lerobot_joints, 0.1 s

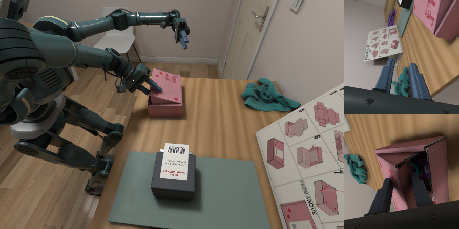R joints 129 15 -126 114 -112 60 18, 510 -54 102, 70 -2 -72, -72 2 -70, 33. L joints 92 39 -91 43 -15 74 6, 651 216 180, 23 -94 -27, -7 26 -96, 25. Torso joints 309. Base. Camera 578 -577 539, 0 67 -74, 100 -2 -2
{"right_j1.pos": 129.4, "right_j2.pos": 15.4, "right_j3.pos": -126.4, "right_j4.pos": 114.5, "right_j5.pos": -112.0, "right_j6.pos": 59.9, "right_j7.pos": 17.7, "right_grip.pos": 30, "left_j1.pos": 91.7, "left_j2.pos": 39.1, "left_j3.pos": -91.4, "left_j4.pos": 42.7, "left_j5.pos": -15.2, "left_j6.pos": 73.5, "left_j7.pos": 6.0, "left_grip.pos": 23, "t1.pos": 308.7, "forward.pos": 0.0, "left.pos": 0.0, "turn_left.pos": 0.0}

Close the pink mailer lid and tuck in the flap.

{"right_j1.pos": 125.7, "right_j2.pos": 17.8, "right_j3.pos": -121.0, "right_j4.pos": 101.8, "right_j5.pos": -84.9, "right_j6.pos": 61.9, "right_j7.pos": -9.0, "right_grip.pos": 32, "left_j1.pos": 91.7, "left_j2.pos": 38.9, "left_j3.pos": -91.4, "left_j4.pos": 42.4, "left_j5.pos": -15.1, "left_j6.pos": 73.7, "left_j7.pos": 6.0, "left_grip.pos": 23, "t1.pos": 308.6, "forward.pos": -0.1, "left.pos": 0.0, "turn_left.pos": 0.0}
